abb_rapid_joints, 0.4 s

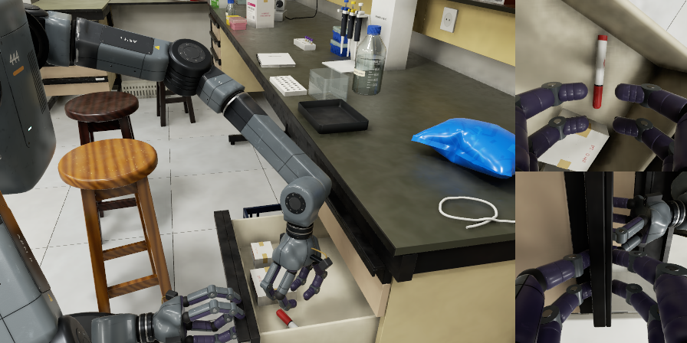R joints 30 38 -114 86 -67 -92 137, 467 -115 112, 100 0 1, -1 0 100, 15, tips 22 -15 174, 22 19 175, -22 19 174, -22 -12 174. L joints 77 8 -119 55 -73 55 -108, 608 -72 86, -7 -13 -99, -87 -48 12, 29, tips 22 24 156, 22 -24 156, -22 -24 156, -22 24 155. Torso joints 526. Camera 377 -772 830, 18 86 -48, 98 -20 1
T_ROB_R: MoveAbsJ [30.4,38.4,-114.1,86.2,-66.8,-92.5,137.5], vmax, fine, tool0;
T_ROB_R: g_MoveTo 15.3;
T_ROB_R: Set_thumb [22.1,-15.1,174.3];
T_ROB_R: Set_index [22.1,19.4,174.5];
T_ROB_R: Set_middle [-22.1,19.3,174.4];
T_ROB_R: Set_ring [-22.1,-12.2,174.3];
T_ROB_L: MoveAbsJ [77.0,8.3,-119.4,55.2,-72.9,54.6,-107.9], vmax, fine, tool0;
T_ROB_L: g_MoveTo 29.0;
T_ROB_L: Set_thumb [22.1,23.8,156.2];
T_ROB_L: Set_index [22.1,-24.4,156.1];
T_ROB_L: Set_middle [-22.1,-24.0,156.0];
T_ROB_L: Set_ring [-22.1,23.9,155.4];
Set_torso [526.0];

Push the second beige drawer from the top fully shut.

T_ROB_R: MoveAbsJ [30.5,38.3,-113.7,86.4,-66.2,-91.8,137.3], vmax, fine, tool0;
T_ROB_R: g_MoveTo 0.8;
T_ROB_R: Set_thumb [22.1,11.0,160.4];
T_ROB_R: Set_index [22.1,-19.6,152.5];
T_ROB_R: Set_middle [-22.1,-18.5,154.1];
T_ROB_R: Set_ring [-22.1,21.8,155.3];
T_ROB_L: MoveAbsJ [86.0,20.2,-118.2,71.4,-73.9,58.4,-104.9], vmax, fine, tool0;
T_ROB_L: g_MoveTo 29.1;
T_ROB_L: Set_thumb [22.1,23.7,156.3];
T_ROB_L: Set_index [22.1,-24.3,156.2];
T_ROB_L: Set_middle [-22.1,-24.2,156.1];
T_ROB_L: Set_ring [-22.1,23.8,155.0];
